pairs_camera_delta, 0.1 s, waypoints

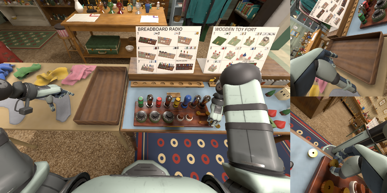R 375 139 627, 0 59 80, -27 77 -57, 17, tips 12 25 104, 21 55 105, 6 55 105, -8 34 52. L -376 22 505, 0 59 81, -52 69 -51, 61, tips 12 11 103, 13 -89 104, 5 -36 62, -9 -34 55. Base. Camera 1397, 1 -59 -80

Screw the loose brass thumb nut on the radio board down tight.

R: position x=+2 y=+0 z=+0 rotation rx=-0.2 ry=+19.8 rz=+27.3 grip=-14 thumb thumb_x=+2 thumb_y=+16 thumb_z=-5 index index_x=-2 index_y=-10 index_z=-3 middle middle_x=+0 middle_y=-8 middle_z=-3 ring ring_x=+0 ring_y=+0 ring_z=-1 | L: position x=+0 y=+0 z=+0 rotation rx=+0.0 ry=+0.5 rz=+0.3 grip=+1 thumb thumb_x=+0 thumb_y=+0 thumb_z=+0 index index_x=+0 index_y=-1 index_z=+0 middle middle_x=+0 middle_y=+0 middle_z=+0 ring ring_x=+0 ring_y=+0 ring_z=+0 | base forward=+1 left=+0 turn_left=+0.0
